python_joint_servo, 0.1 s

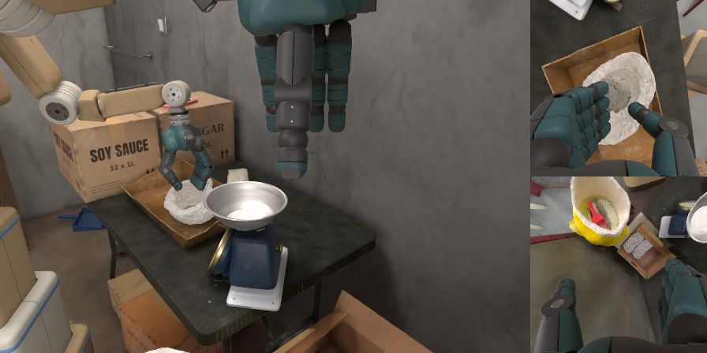R joints 73 28 40 17 -112 -80, 713 -358 1261, 5 -8 -100, 23 97 -7, 156, tips 0 -96 181, 43 93 184, 14 93 184, -14 93 184, -43 93 184. L joints 13 18 88 26 -96 26, 484 299 895, 6 -14 -99, -93 -36 -1, 33, tips 0 31 180, 43 -28 184, 14 -28 184, -14 -28 184, -43 -28 184. Torso joints 709. Camera 642 -774 1392, 7 91 -41, 100 -7 1
right.servo_j([1.280, 0.485, 0.698, 0.303, -1.951, -1.389])
right.gripper.move(0.156)
right.move_thumb(0.000, -0.096, 0.181)
right.move_index(0.043, 0.093, 0.184)
right.move_middle(0.014, 0.093, 0.184)
right.move_ring(-0.014, 0.093, 0.184)
right.move_little(-0.043, 0.093, 0.184)
left.servo_j([0.224, 0.307, 1.540, 0.447, -1.676, 0.446])
left.gripper.move(0.033)
left.move_thumb(0.000, 0.031, 0.180)
left.move_index(0.043, -0.028, 0.184)
left.move_middle(0.014, -0.028, 0.184)
left.move_ring(-0.014, -0.028, 0.184)
left.move_little(-0.043, -0.028, 0.184)
torso.move(0.709)

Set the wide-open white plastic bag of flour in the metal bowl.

left.servo_j([0.240, 0.289, 1.501, 0.406, -1.679, 0.322])
